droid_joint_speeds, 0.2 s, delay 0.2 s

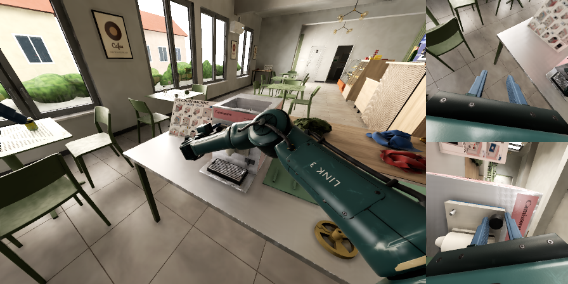R joints 100 -3 -137 57 -142 89 9, 704 -171 247, 72 -70 -1, 27 27 93, 34. L joints 148 68 -120 100 -86 76 30, 510 380 413, 64 0 -77, 0 -100 0, 43. Torso joints 377. Base. Camera 118 -18 529, 85 -18 -50, -20 -98 0

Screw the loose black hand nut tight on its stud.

[0.04, 0.01, -0.05, 0.05, 0.01, -0.02, -2.18, 0.69, 0.00, -0.01, 0.00, 0.00, 0.00, 0.01, 0.00, 0.61, -0.002, 0.000, 0.000, 0.00]
